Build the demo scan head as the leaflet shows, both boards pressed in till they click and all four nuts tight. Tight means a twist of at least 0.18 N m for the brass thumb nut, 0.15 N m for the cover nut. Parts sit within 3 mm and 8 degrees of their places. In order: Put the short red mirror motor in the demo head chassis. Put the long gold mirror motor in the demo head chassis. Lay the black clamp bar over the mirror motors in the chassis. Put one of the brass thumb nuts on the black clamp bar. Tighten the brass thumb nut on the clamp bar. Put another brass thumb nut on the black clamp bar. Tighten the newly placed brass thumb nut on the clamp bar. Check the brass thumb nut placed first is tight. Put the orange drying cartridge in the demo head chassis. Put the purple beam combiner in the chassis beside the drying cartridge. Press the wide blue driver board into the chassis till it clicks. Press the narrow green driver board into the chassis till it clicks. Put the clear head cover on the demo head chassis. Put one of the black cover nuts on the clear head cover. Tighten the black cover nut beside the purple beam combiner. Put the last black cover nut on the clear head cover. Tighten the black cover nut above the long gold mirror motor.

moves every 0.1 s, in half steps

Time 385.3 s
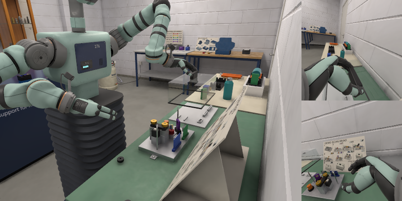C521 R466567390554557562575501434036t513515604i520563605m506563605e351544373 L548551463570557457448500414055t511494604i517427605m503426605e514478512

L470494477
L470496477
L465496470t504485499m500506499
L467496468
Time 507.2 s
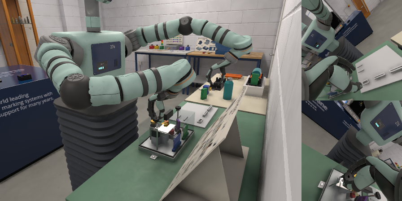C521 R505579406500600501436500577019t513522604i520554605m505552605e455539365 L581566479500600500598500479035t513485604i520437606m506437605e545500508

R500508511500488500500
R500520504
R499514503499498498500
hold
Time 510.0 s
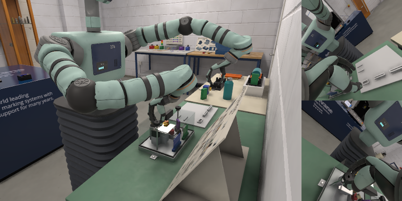C521 R506584407500600500431500573019t513522604i520554605m505552605e456543367 L581566479500600500598500479035t513485604i520437606m506437605e545500508

R497500503
hold
R496500500
hold
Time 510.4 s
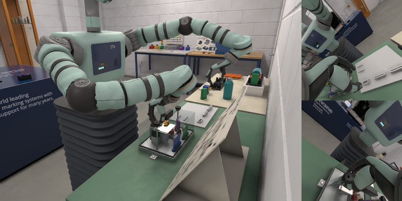C521 R505584407500600500431500573019t513521604i520554605m505552605e456543368 L581566479500600500598500479035t513485604i520437606m506437605e545500508

R497498499
R497500499
R498502501
R498502501
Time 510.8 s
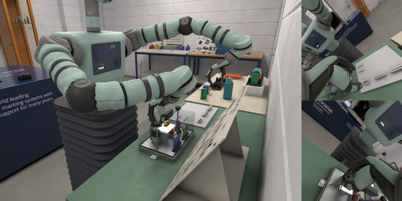C521 R505585407500600500431500573019t513522604i520554605m505552605e456543368 L581566479500600500598500479035t513485604i520437606m506437605e545500508

hold
hold
hold
hold
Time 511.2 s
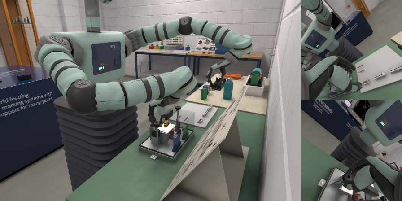C521 R506585407500600500431500573019t513522604i520554605m505552605e456544368 L581566479500600500598500479035t513485604i520437606m506437605e545500508

hold
hold
hold
R495498498
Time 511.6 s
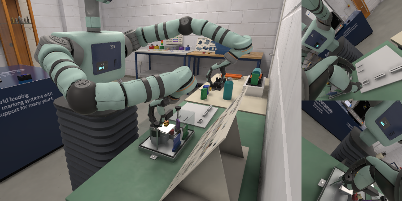C521 R506585407500600500431500573019t513522604i520554605m505552605e456544368 L581566479500600500598500479035t513485604i520437606m506437605e545500508

hold
R497498499
hold
hold
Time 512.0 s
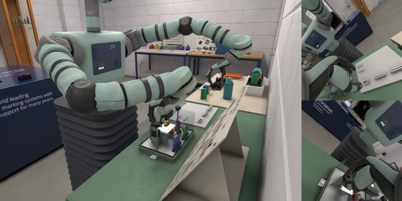C521 R505585407500600500431500573019t512522604i520554605m505552605e456544368 L581566479500600500598500479035t513485604i520437606m506437605e545500508

hold
R497500499
R497504499500508500500
R497502497500546500500
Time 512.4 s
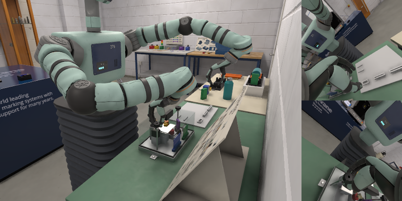C521 R505586407500600500433500574019t512522604i520554605m505553606e456544368 L581566479500600500598500479035t513485604i520437606m506437605e545500508

R496498495500584500500
R495498493499602498500
R495500493501608497500
R493498494502608499500
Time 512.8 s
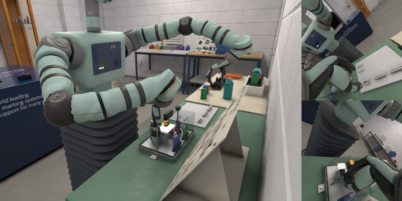C521 R506586407500600499498501600019t511523604i520555605m505554606e441551361 L581566479500600500598500479035t513485604i520437606m506437605e545500508

R493498494500608500500e418524481
R494500496499608498500i500493498m500492497e427520487
R492500496501606497500
R491500499502606499500e458510496
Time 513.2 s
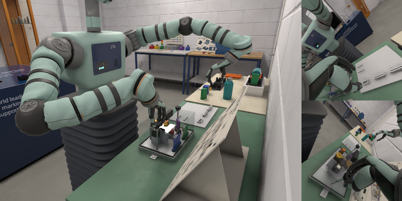C521 R506586407499600499572501570019t512524604i521556605m506555606e426554358 L582567479500600500598500479035t513485604i520437606m506437605e545500508

R492500501502608499500e481518505
R492500501499608498500e507522512
R493500503499608498500e533526520
R495498504500606500500t503506499i498491498e555526528
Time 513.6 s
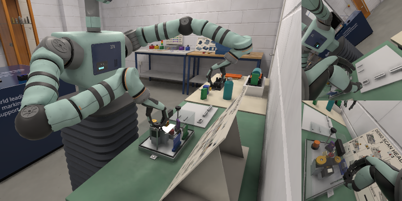C521 R505586407499600500600501495018t512525604i521556605m505554606e427558360 L582566479500600500598500479035t513485604i520437606m506437605e545500508

R497498503500606500500
R497498503500600500500
R500498504498592501500e588474525
R501498504497566499500t502508498m500495498e574444504
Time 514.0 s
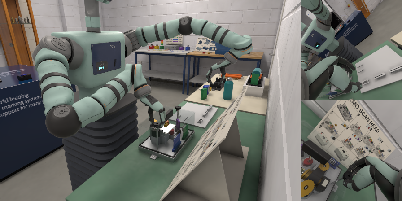C521 R505586407499600501569501428018t513523604i521555605m505552605e443558366 L581566479500600500598500479035t513485604i520437606m506437605e545500508

R501496502497530499500
hold
hold
hold
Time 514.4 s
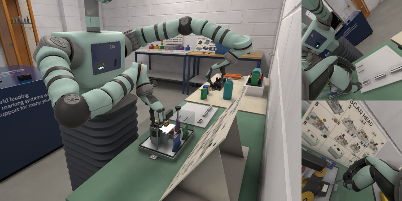C521 R505586407500600500559500419018t512522604i521554605m505552605e447553366 L581566479500600500598500479035t513485604i520437606m506437605e545500508

hold
Rt502506499i499497499m500498499
Rt500501500i500499500m500499500
Rt500499500i500501500m500501500
